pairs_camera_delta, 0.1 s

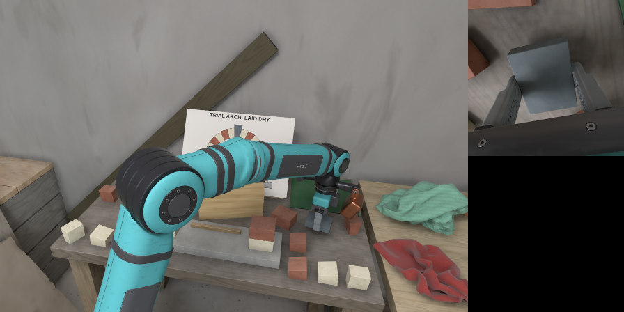R 274 208 1006, -2 88 47, 44 -42 80, 57. Base. Camera 696, 2 -88 -48

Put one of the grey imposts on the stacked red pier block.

position x=-19 y=-50 z=-39 rotation rx=+0.0 ry=-2.9 rz=-1.5 grip=-9
